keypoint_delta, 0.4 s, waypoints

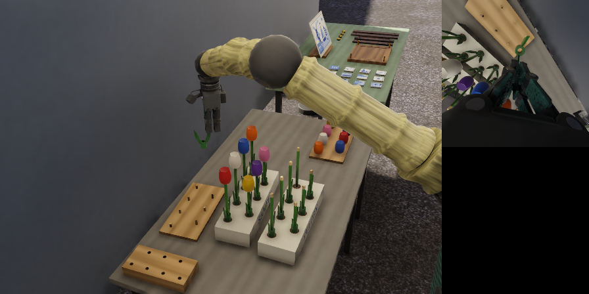R -68 754 1340, 0 100 0, -15 0 99, 3. Base. Camera 1043, -3 53 85, 100 5 0

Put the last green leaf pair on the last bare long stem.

R620419489509499507496499492 B500500500
